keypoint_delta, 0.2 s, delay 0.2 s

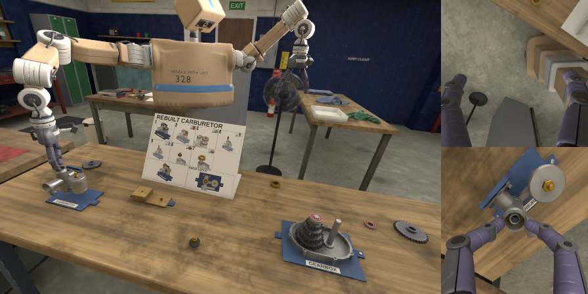R -553 398 608, 0 100 0, 47 0 -88, 26, tips 0 -21 146, 0 21 147. L 327 151 909, 0 100 0, -96 0 -27, 126, tips 0 75 146, 0 -74 147. Base. Camera 544, 2 44 90, 100 -5 0

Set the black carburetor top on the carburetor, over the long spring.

R493478501498500503504501497t500500500i500500500 L500500500 B500500500
